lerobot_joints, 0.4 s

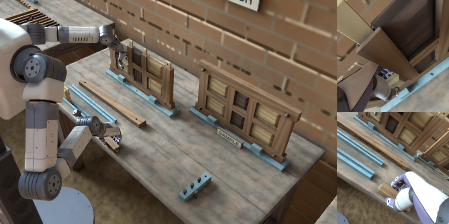R joints -43 22 -6 131 -4 -49 37, 280 -230 18, 3 12 -99, 99 -17 1, 22, tips 17 28 124, 21 65 125, 4 64 125, -12 61 122, -27 61 109. L joints 63 6 -75 54 44 -56 34, 687 -16 105, -8 2 -100, -95 31 8, 30, tips 15 -24 124, 20 -70 125, 4 -69 125, -12 -70 122, -28 -71 109. Torso joints 740. Base. Camera -447 -1008 1098, 63 41 -66, 55 -84 1
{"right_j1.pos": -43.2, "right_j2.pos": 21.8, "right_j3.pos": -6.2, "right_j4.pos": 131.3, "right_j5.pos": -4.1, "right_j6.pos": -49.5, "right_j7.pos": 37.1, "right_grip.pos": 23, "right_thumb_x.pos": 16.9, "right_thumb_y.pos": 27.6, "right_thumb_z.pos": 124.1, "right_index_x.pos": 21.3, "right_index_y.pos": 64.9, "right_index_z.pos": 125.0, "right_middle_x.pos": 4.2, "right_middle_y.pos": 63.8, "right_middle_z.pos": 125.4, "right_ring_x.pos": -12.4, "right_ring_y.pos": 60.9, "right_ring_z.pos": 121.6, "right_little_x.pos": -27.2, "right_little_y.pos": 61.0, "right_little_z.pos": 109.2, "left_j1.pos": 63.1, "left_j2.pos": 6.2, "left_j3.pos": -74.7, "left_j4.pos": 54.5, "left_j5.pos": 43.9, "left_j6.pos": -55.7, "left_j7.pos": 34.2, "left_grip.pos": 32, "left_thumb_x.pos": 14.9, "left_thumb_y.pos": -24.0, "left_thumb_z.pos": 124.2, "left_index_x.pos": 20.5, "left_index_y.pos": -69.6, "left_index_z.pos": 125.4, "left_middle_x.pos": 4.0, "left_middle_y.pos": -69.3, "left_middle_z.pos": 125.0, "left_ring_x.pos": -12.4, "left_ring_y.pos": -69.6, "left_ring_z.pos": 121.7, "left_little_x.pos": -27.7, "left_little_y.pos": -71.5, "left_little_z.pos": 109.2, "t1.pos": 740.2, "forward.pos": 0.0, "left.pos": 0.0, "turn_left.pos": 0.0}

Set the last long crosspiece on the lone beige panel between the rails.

{"right_j1.pos": -43.4, "right_j2.pos": 23.0, "right_j3.pos": -5.9, "right_j4.pos": 136.4, "right_j5.pos": -3.7, "right_j6.pos": -54.2, "right_j7.pos": 37.6, "right_grip.pos": 8, "right_thumb_x.pos": 15.9, "right_thumb_y.pos": 54.6, "right_thumb_z.pos": 114.1, "right_index_x.pos": 20.6, "right_index_y.pos": 49.3, "right_index_z.pos": 119.9, "right_middle_x.pos": 4.6, "right_middle_y.pos": 54.2, "right_middle_z.pos": 122.1, "right_ring_x.pos": -12.5, "right_ring_y.pos": 56.9, "right_ring_z.pos": 119.9, "right_little_x.pos": -27.2, "right_little_y.pos": 61.6, "right_little_z.pos": 109.2, "left_j1.pos": 66.2, "left_j2.pos": 8.1, "left_j3.pos": -75.0, "left_j4.pos": 59.1, "left_j5.pos": 45.9, "left_j6.pos": -59.6, "left_j7.pos": 35.6, "left_grip.pos": 32, "left_thumb_x.pos": 14.8, "left_thumb_y.pos": -24.1, "left_thumb_z.pos": 124.2, "left_index_x.pos": 20.5, "left_index_y.pos": -69.6, "left_index_z.pos": 125.5, "left_middle_x.pos": 4.0, "left_middle_y.pos": -69.4, "left_middle_z.pos": 125.0, "left_ring_x.pos": -12.7, "left_ring_y.pos": -69.4, "left_ring_z.pos": 121.1, "left_little_x.pos": -27.5, "left_little_y.pos": -70.9, "left_little_z.pos": 109.2, "t1.pos": 740.3, "forward.pos": 0.0, "left.pos": -0.1, "turn_left.pos": 0.0}
